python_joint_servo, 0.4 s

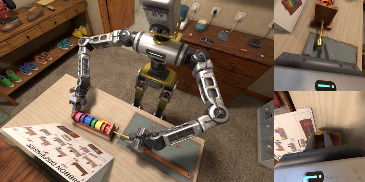R joints 51 69 -73 104 -150 36 147, 546 -329 49, 77 7 -64, -63 -6 -77, 27. L joints 75 36 -94 80 -61 45 -59, 514 46 52, 6 -71 -71, -100 -9 0, 34. Torso joints 446. Base. Camera 688 178 799, -53 -27 -81, -47 88 1
right.servo_j([0.898, 1.196, -1.283, 1.820, -2.626, 0.629, 2.567])
right.gripper.move(0.027)
left.servo_j([1.310, 0.624, -1.634, 1.399, -1.066, 0.788, -1.038])
left.gripper.move(0.034)
torso.move(0.446)
base.move(0.000, 0.000, 0.000)

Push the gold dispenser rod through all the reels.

right.servo_j([0.897, 1.196, -1.282, 1.821, -2.627, 0.630, 2.568])
right.gripper.move(0.018)
left.gripper.move(0.010)
